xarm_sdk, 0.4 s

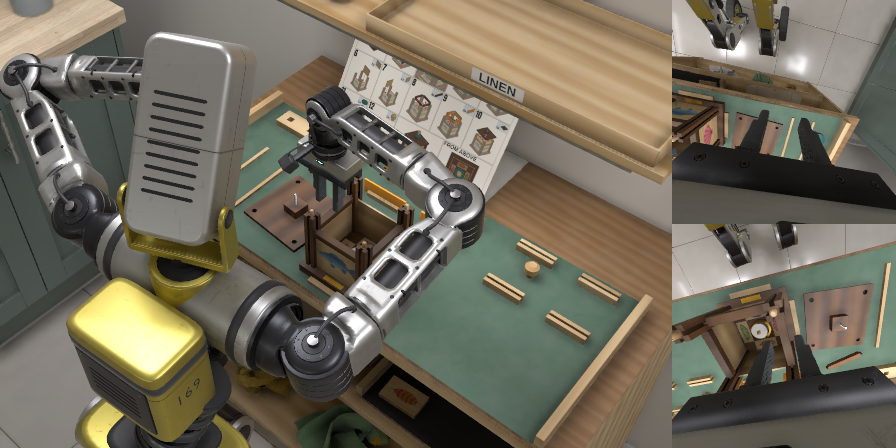R 409 25 163, 0 0 -100, 8 100 0, 30. L 278 222 211, 0 0 -100, 10 100 0, 42. Base. Camera -451 -618 1235, 55 40 -73, 59 -81 0
right.set_servo_cartesian([409.1, 25.3, 163.0, 179.8, -0.1, 175.4])
right.set_gripper_position(231)
left.set_servo_cartesian([277.7, 222.1, 210.8, 180.0, -0.2, 174.5])
left.set_gripper_position(322)
base.move(0.0, 0.0, 0.0)

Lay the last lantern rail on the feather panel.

right.set_servo_cartesian([409.0, 25.5, 206.1, 179.8, -0.1, 175.5])
